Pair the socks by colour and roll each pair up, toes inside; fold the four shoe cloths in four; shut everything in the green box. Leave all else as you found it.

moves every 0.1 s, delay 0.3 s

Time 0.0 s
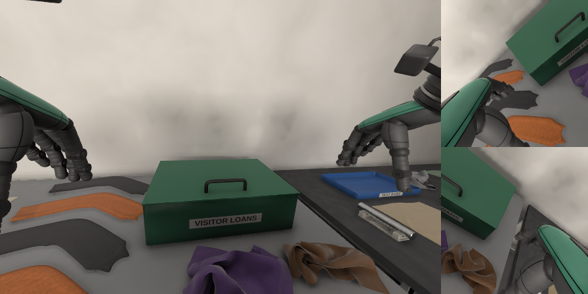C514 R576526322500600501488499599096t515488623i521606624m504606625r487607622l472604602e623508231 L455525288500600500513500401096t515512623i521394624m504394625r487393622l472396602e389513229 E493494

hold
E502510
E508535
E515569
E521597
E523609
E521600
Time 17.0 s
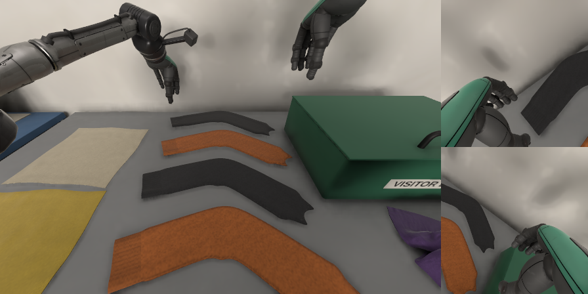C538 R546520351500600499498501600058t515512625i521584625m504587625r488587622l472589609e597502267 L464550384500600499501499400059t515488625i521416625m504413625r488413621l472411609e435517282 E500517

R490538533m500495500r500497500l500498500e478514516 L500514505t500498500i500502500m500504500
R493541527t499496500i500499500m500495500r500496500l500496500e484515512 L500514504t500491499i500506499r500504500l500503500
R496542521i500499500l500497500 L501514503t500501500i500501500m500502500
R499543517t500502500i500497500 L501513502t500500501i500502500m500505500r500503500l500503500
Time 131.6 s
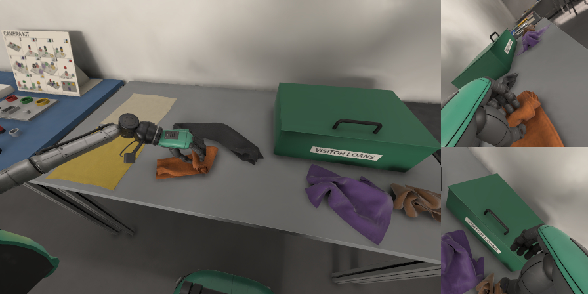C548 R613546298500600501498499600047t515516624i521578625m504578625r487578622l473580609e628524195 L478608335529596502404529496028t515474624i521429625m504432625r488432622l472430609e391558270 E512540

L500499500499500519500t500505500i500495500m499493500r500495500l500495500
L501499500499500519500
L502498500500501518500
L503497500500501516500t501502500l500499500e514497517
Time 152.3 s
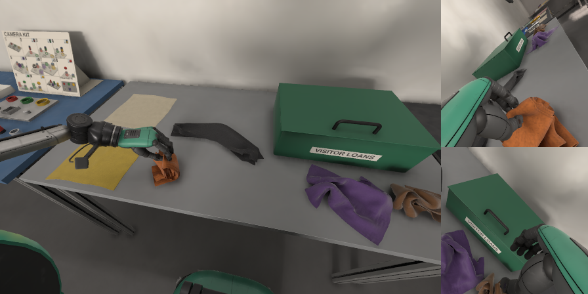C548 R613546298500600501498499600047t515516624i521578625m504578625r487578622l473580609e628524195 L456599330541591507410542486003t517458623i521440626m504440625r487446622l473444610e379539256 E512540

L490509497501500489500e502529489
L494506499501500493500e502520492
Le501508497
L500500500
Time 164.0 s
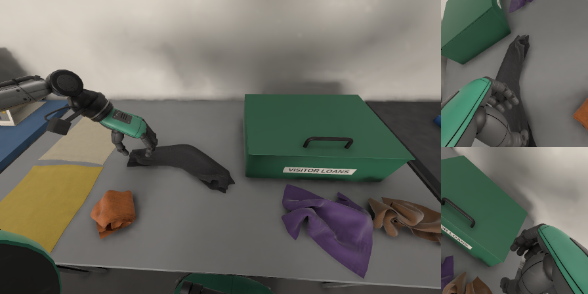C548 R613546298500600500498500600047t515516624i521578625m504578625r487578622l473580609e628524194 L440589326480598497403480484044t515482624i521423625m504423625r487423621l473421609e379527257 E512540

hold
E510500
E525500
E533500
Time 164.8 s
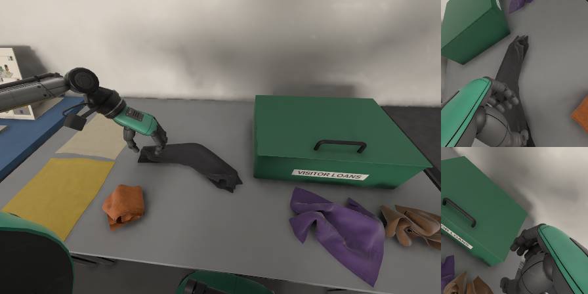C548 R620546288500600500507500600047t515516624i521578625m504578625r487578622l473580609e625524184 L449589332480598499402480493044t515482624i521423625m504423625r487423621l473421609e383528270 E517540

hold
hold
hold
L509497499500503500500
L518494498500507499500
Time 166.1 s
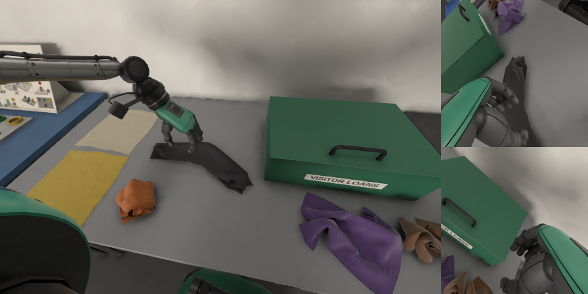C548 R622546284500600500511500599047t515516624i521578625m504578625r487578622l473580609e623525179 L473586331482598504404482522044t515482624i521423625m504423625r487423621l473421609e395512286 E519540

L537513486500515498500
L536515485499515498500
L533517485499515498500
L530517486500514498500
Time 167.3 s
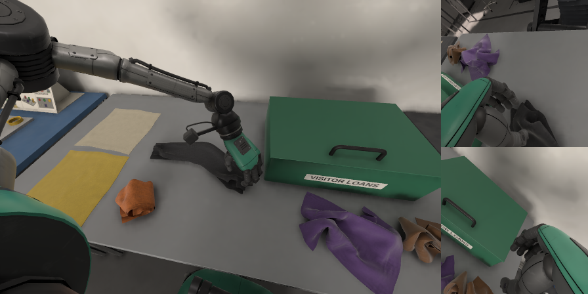C548 R622546284500600500510500599047t515516624i521578625m504578625r487578622l473580609e623524179 L513603314492599509431488572044t515482624i521423625m504423625r487423621l473421609e431513310 E519540

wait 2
L499500501
L496499502500499501500
L492497506501499501500e496495498
L487496510502499501500e493491495
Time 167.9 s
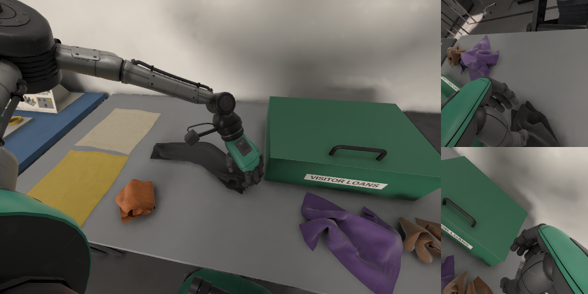C548 R622546284500600500510500599047t515516624i521578625m504578625r487578622l473580609e623525179 L513603314492599509432488572044t515482624i521423625m504423625r487423621l473421609e431513310 E519540

L482494513503498501500e490490494
L477493516504497502500e487488492
L472489520505497502500e483485489
L466489520504496503500e479488487
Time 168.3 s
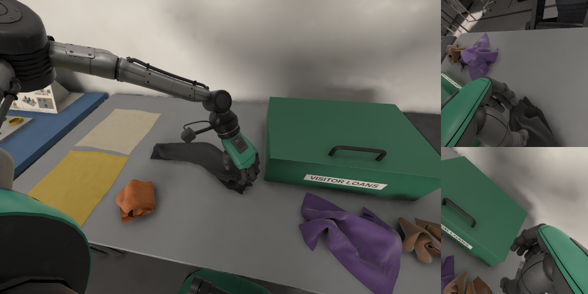C548 R622546284500600500511500599047t515516624i521578625m504578625r487578622l473580609e623525179 L510602317491599510431487571044t515482624i521423625m504423625r487423621l473421609e430511309 E519540

L463487520504495502500e477486484
L460485520505495502500e475485481
L458483518505495501500e473488479
L457484513504494500500e471491476
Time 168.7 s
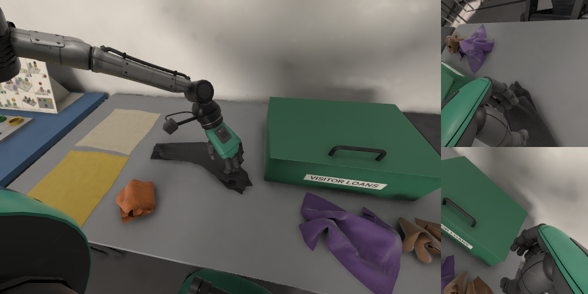C548 R622546284500600500510500599047t515516624i521578625m504578625r487578622l473580609e623525179 L498599325488598516428480566044t515482624i521423625m504423625r487423621l473421609e422506305 E519540

L457485510503494499500e471495475
L459486506502494498500e470498473
L462488503501494497500e470502472
L465490498500494496500e471508472
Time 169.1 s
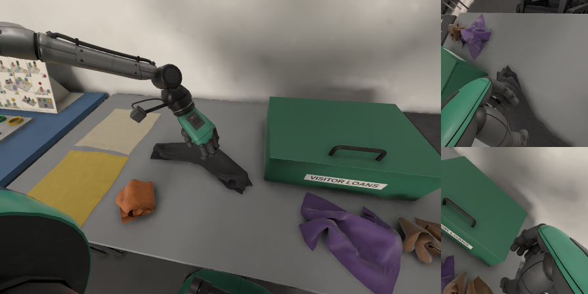C548 R622546284500600500510500599047t515516624i521578625m504578625r487578622l473580609e623525179 L478591333486597522422476558044t515482624i521423625m504423625r487423621l473421609e407501293 E519540

L470493494499494495500e472513472
L476496491498495494500e474519474
L482500489497495494500e478523478
L489503487496496495500e481526481
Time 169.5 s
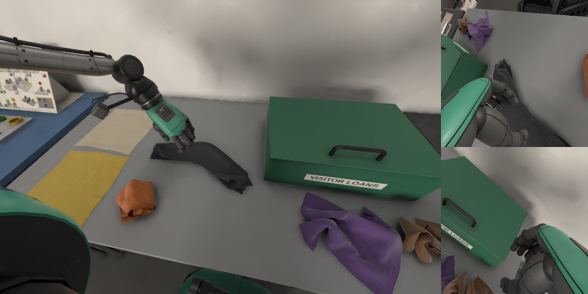C548 R622546284500600500510500599047t515516624i521578625m504578625r487578622l473580609e623525179 L463587334489597522417479551044t515482624i521423625m504423625r487423621l473421609e397503283 E519540

L496504485495498495500e485531486
L503505484494500495500e489534491
L511506485494501495500e494535497
L517506485494503495500e497536502
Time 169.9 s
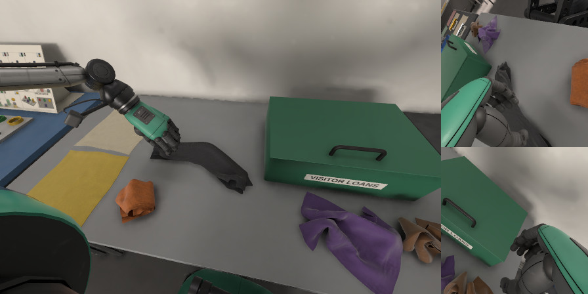C548 R622546284500600500510500599047t515516624i521578625m504578625r487578622l473580609e624525179 L455587329498598518411490545044t515482624i521423625m504423625r487423621l473421609e385517272 E519540

Re500497499 L522504485495506496500e501535506
L525502486496508497500e505532510
L527501486497508498500
L526500488497508500500e511525516
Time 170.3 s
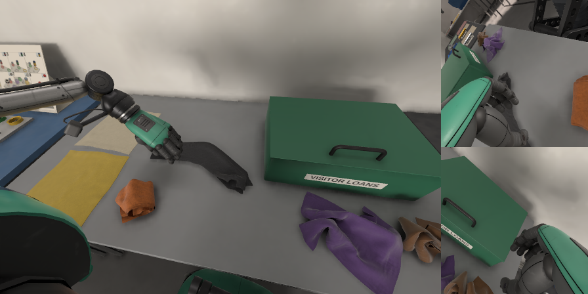C548 R622546284500600500510500599047t515516624i521578625m504578625r487578622l473580609e623525179 L459589323505599510412500547044t515482624i521423625m504423625r487423621l473421609e384528271 E519540

L525498489498509501500e514522518
L524497491499508502500e515516519
L521497492500507504500e515511519
L518497493501507505500e516509519
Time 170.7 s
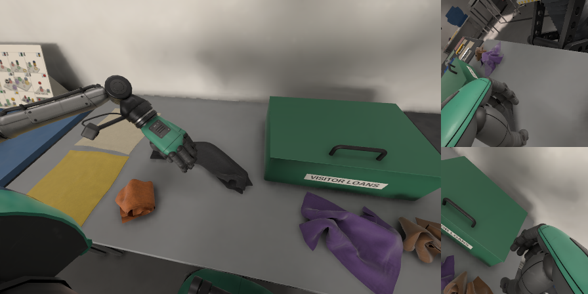C548 R622546284500600500510500599047t515516624i521578625m504578625r487578622l473580609e623524179 L470590317508600504418505557044t515482624i521423625m504423625r487423621l473421609e387540276 E519540

L516496494501506505500e515506517
L513496495501505505500e515504516
L510496496502505505500e512501514
L509497498502504504500e510499512
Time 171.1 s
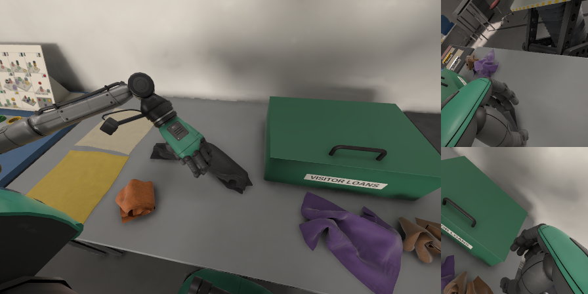C548 R622546284500600500510500599047t515516624i521578625m504578625r487578622l473580609e623524179 L479589313503600503425500566044t515482624i521423625m504423625r487423621l473421609e393546285 E519540

L507497499502503504500e508499509
L505497499e506499506
L503498499501501502500
hold
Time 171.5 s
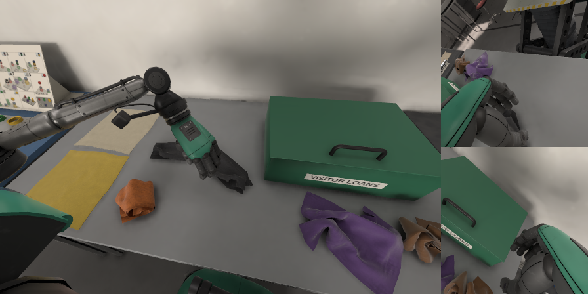C548 R622546284500600500510500599047t515516624i521578625m504578625r487578622l473580609e623524179 L484587312496600506430493571044t515482624i521423625m504423625r487423621l473421609e399547291 E519540

hold
hold
hold
L500500499
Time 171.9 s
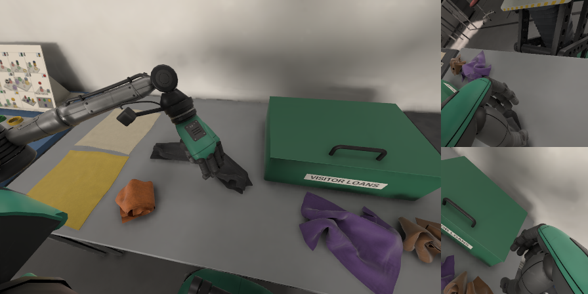C548 R622546284500600500510500599047t515516624i521578625m504578625r487578622l473580609e623524179 L485586312493599507432490573044t515482624i521423625m504423625r487423621l473421609e401547293 E519540

L500500498
hold
hold
L501500500
L509502500
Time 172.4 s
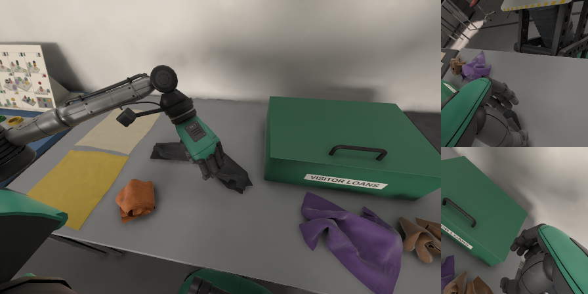C548 R622546284500600500510500599047t515516624i521578625m504578625r487578622l473580609e623524179 L485587311493599507432490573044t515482624i521423625m504423625r487423621l473421609e401547293 E519540

L520504500
L528508501
L533511501501500500500
L535514501
L534517502501500501500
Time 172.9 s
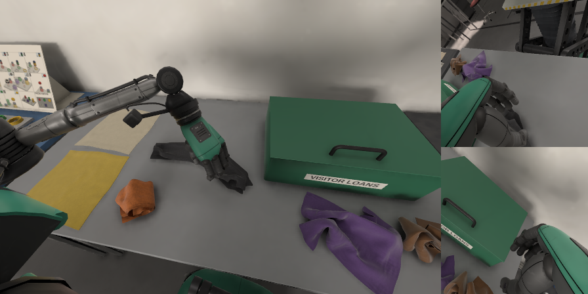C548 R622546284500600500510500599047t515516624i521578625m504578625r487578622l473580609e623524179 L489587311493600507432490573044t515482624i521423625m504423625r487423621l473421609e404549295 E519540

L531521503
L526523504501500500500
L519523504
L513520504e511505503
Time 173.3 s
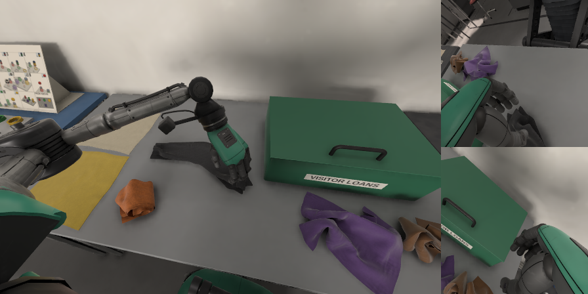C548 R622546284500600500511500599047t515516624i521578625m504578625r487578622l473580609e623524179 L503594312492599508432489572044t515482624i521423625m504423625r487423621l473421609e416555302 E519540

L506512502501500500500e505501501
hold
hold
hold
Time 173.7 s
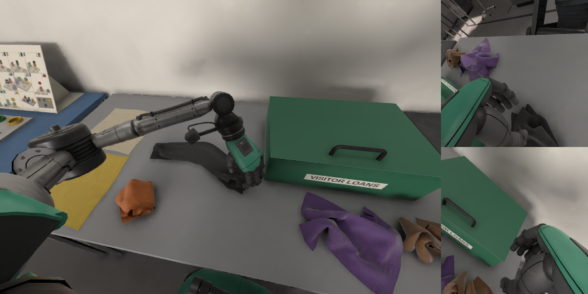C548 R622546284500600500510500599047t515516624i521578625m504578625r487578622l473580609e623524179 L512603314492599508432489572044t515482624i521423625m504423625r487423621l473421609e424559304 E519540

L500505500
L500511501
L499513500
L499512500
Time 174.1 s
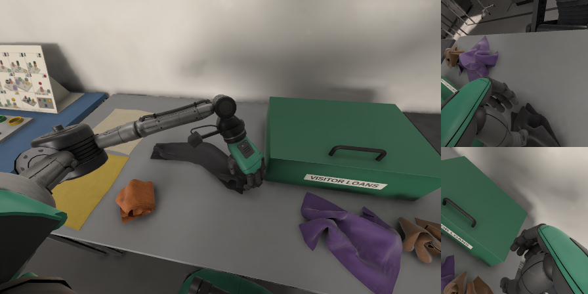C548 R622546284500600500510500599047t515516624i521578625m504578625r487578622l473580609e623524179 L513604314492599509432488572044t515482624i521423625m504423625r487423621l473421609e425559304 E519540

L499509501
L500506500499500499500
L500505500
L499505500499500499500
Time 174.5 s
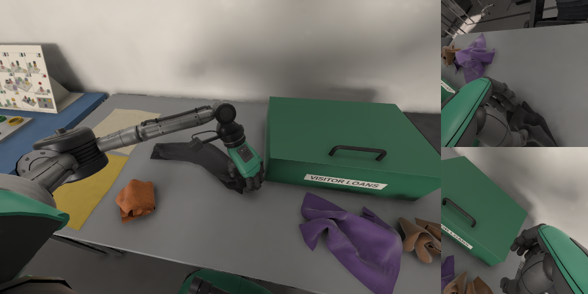C548 R622546284500600500510500599047t515516624i521578625m504578625r487578622l473580609e623524179 L513610315492599509432488572044t515482624i521423625m504423625r487423621l473421609e425561303 E519540

L500503500499500499500
hold
Li501499500
Li501499501
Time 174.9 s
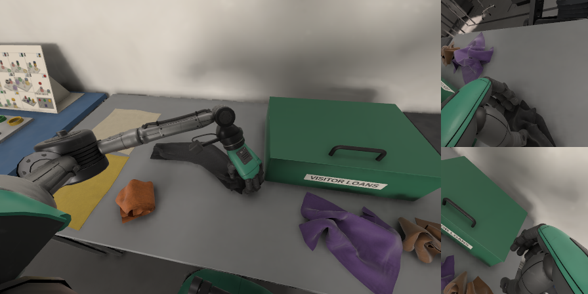C548 R622546284500600500510500599047t515516624i521578625m504578625r487578622l473580609e623524179 L513612315493599507432490572044t515482624i521424625m504423625r487423621l473421609e425562303 E519540

Lt500498500i501502501m500503500r500503500l500501500
L498502501501500501500t501495500i500501500m500501500r500506500l500506500
Lt501487498i500506499m500503499r500506500l500507500
L497502502502500502500t502480496i499510498m500505499r500505500l500506500
L497502503t501482496i500510499m500506499r500503500l500504500
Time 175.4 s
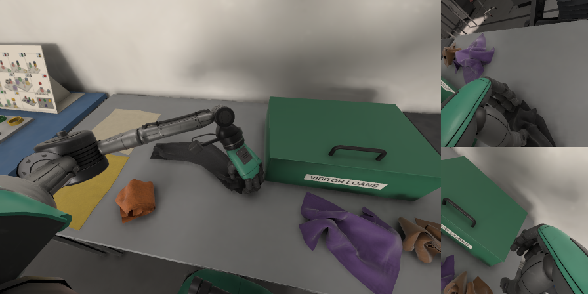C548 R622546284500600500510500599047t515516624i521578625m504578625r487578622l473580609e623524179 L513612315494600506432491572042t515482624i521425626m504425625r487425621l473421609e425562303 E519540

L498501502502500502500t501487497i500508499m500506499r500504500l500504500
L498500502t500492498i500506499m500506499r500505500l500505500
L498500501502500501500t500494498i500505499m500505499r500505500l500505500
L498500502t500495499i500505499m500505500r500504500l500504500
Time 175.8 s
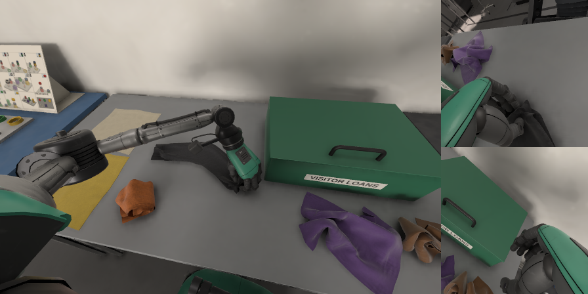C548 R622546284500600500510500599047t515516624i521578625m504578625r487578622l473580609e623524179 L512612315492599508432489572015t516463621i521435624m504430624r487431621l473429609e425562303 E519540

L498500502500500500500r500503500l500503500
L498499502498500499500t500495499i500504499m500503500r500503500l500503500
L498499502497500498500t500495498i500505499m500503499r500503500l500503500
L498499502497500497500t500494498i499506499m500503500r500503500l500503500
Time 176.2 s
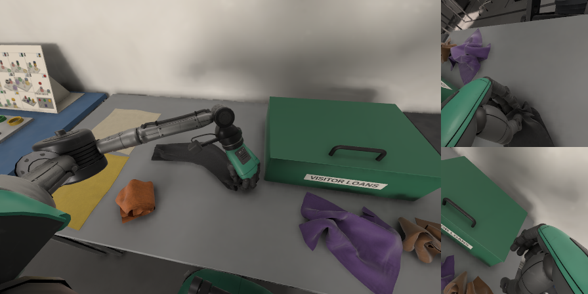C548 R622546284500600500510500599047t515516624i521578625m504578625r487578622l473580609e623524179 L511612316491599510432486572004t516457620i521440623m504437624r487437621l472435610e424561303 E519540

L498498502496500495500m500503500
L498498502494500494500i500506499m500503500r500502500l500502500
L498498502492500493500t501493497i500507498m500503499r500502500l500502500
L498499503492500493500t501492497m500503499r500502500
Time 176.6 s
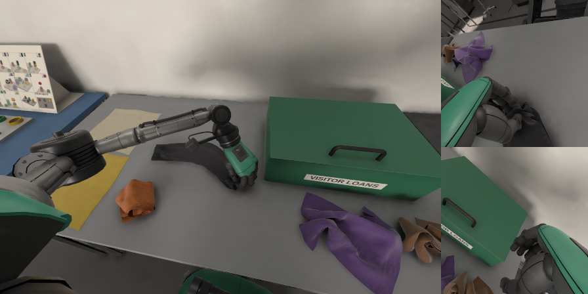C548 R622546284500600500510500599047t515516624i521578625m504578625r487578622l473580609e623524179 L511612317494600506431492572002t516457620i521441624m504439624r487440621l472438610e423562302 E519540

L497499503492500493500i500507498r500502500
L498499502493500493500l500501500
L499499501496500496500t501491497i500508497m500503499
Lr500501500l500501500
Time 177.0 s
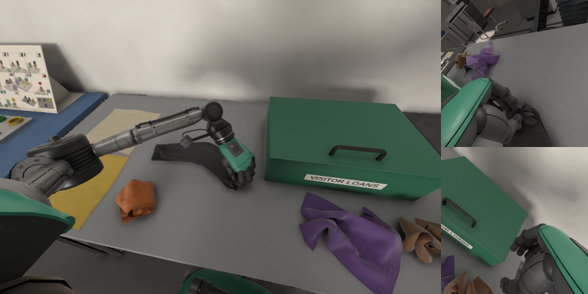C548 R622546284500600500510500599047t515516624i521578625m504578625r487578622l473580609e623524179 L510611318506600493432509572002t516457621i521441624m504440624r487442622l472440609e421564300 E519540

Lm501504499
hold
Li499509497r500501500l500501500
hold
hold
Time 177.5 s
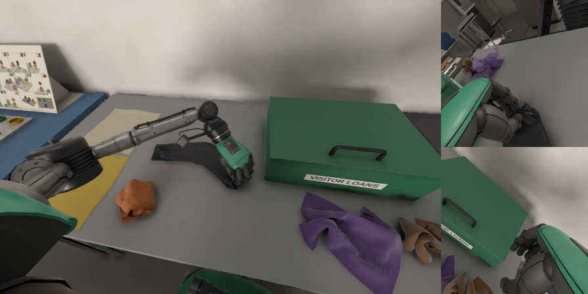C548 R622546284500600500511500599047t515516624i521578625m504578625r487578622l473580609e623524179 L510611318510599490432514572001t517457621i522440624m504440624r487444622l472442609e421564300 E519540

hold
L499496501497500497500t500491497
L498493501493500494500
L497493502492500493500
L497493503493500493500t500490496i499510497m500504499r500501500
L497494504493500493500l500501500
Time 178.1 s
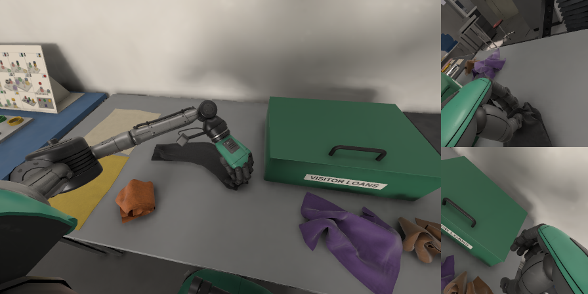C548 R622546284500600500510500599047t515516624i521578625m504578625r487578622l473580609e623524179 L510609318514598485433520571001t517457621i521440625m505441624r487444622l472442609e421565299 E519540

L496494504492500493500m500505498
L496494504492500493500r500501500
L496495504493500494500i500511496
L497497502495500496500
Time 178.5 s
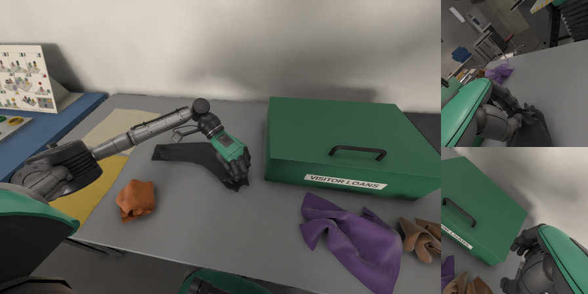C548 R622546284500600500510500599047t515516624i521578625m504578625r487578622l473580609e623524179 L509607319523594476436533569001t516456621i521440625m504441625r487445622l472443609e421566298 E519540

L499499501
hold
hold
L502501499505500505500e498494504
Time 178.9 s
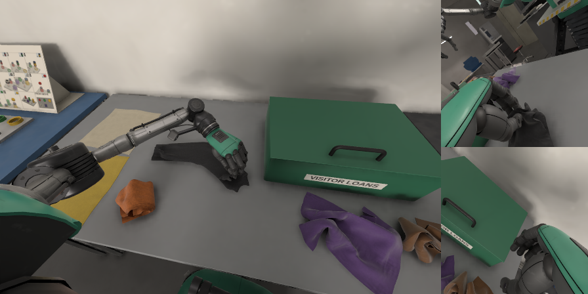C548 R622546284500600500510500599047t515516624i521578625m504578625r487578622l473580609e623524179 L508605320530590468438544565001t517456621i521440625m504441625r487445622l472443609e421567298 E519540

L504503498510500509500
L504504497511500510500
L504504497511500510500
L505504498511500510500
